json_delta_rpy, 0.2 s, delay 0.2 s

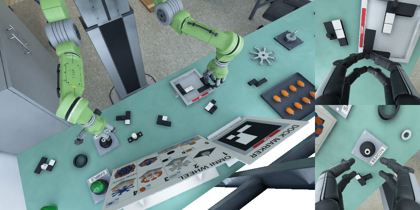R 441 -267 895, -1 2 -100, -79 -61 -1, 58, tips 18 -37 147, 18 37 147, -18 37 146, -18 -36 146. L 457 307 861, -1 -2 -100, -99 -12 1, 8, tips 18 11 147, 18 -13 146, -18 -6 144, -18 6 144. Base. Camera 759 -132 1589, -40 17 -90, 48 88 -5

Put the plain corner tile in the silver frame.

{"right": {"position": {"x": -1.3, "y": -55.8, "z": 0.0}, "rotation": {"roll": 0.0, "pitch": -0.4, "yaw": -7.3}}, "left": {"grip": 0.00, "index": {"index_x": 0.0, "index_y": -2.0, "index_z": 1.0}, "middle": {"middle_x": 0.0, "middle_y": -2.1, "middle_z": 0.0}, "ring": {"ring_x": 0.0, "ring_y": 2.1, "ring_z": 0.0}}}
